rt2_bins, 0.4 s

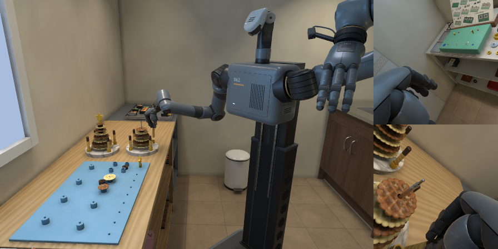R 282 -571 134, -21 -11 -97, 30 -95 4, 5, tips 17 32 124, 24 53 125, 6 55 124, -13 41 59. L 393 441 476, 0 0 -100, -94 -34 0, 96, tips 17 13 122, 29 -106 123, 6 -107 125, -18 -107 121. Base. Camera 1006 690 596, -59 -75 -30, -79 61 1

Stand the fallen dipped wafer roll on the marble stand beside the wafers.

0 134 133 124 128 128 128 255 128 128 128 128 128 128 128 128 128 128 128 128 128 128 128 128 128 128 0 128 128 128 128 128 128 128 128 128 128 128 128 128 128 128
